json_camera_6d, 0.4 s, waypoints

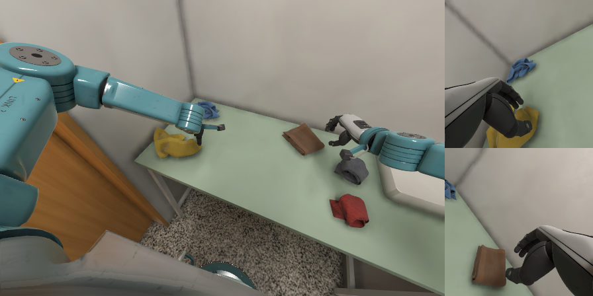R 376 -44 552, 2 27 96, 5 -96 26, 36, tips 15 21 124, 21 72 125, 4 72 125. L -95 -41 643, 0 62 79, 22 77 -60, 38, tips 14 -20 124, 21 -73 126, 4 -74 126. Base. Head 18 50. Camera 1361, 0 -64 -77
{"right": {"position": [0.376, -0.044, 0.552], "rotation": [-0.999, -0.041, 0.033, 0.048, -0.963, 0.264], "gripper": 0.036, "thumb": [0.015, 0.021, 0.124], "index": [0.021, 0.072, 0.125], "middle": [0.004, 0.072, 0.125]}, "left": {"position": [-0.095, -0.041, 0.643], "rotation": [0.975, -0.174, 0.142, 0.224, 0.769, -0.599], "gripper": 0.038, "thumb": [0.014, -0.020, 0.124], "index": [0.021, -0.073, 0.126], "middle": [0.004, -0.074, 0.126]}, "base": [0.000, 0.000, 0.000], "head": [0.314, 0.872]}

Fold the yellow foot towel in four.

{"right": {"position": [0.376, -0.044, 0.552], "rotation": [-0.999, -0.041, 0.033, 0.048, -0.963, 0.265], "gripper": 0.036, "thumb": [0.015, 0.021, 0.124], "index": [0.021, 0.072, 0.126], "middle": [0.004, 0.072, 0.125]}, "left": {"position": [-0.114, -0.036, 0.659], "rotation": [0.963, -0.203, 0.175, 0.268, 0.740, -0.617], "gripper": 0.037, "thumb": [0.014, -0.021, 0.124], "index": [0.021, -0.072, 0.126], "middle": [0.004, -0.073, 0.126]}, "base": [0.000, 0.000, 0.000], "head": [0.313, 0.872]}
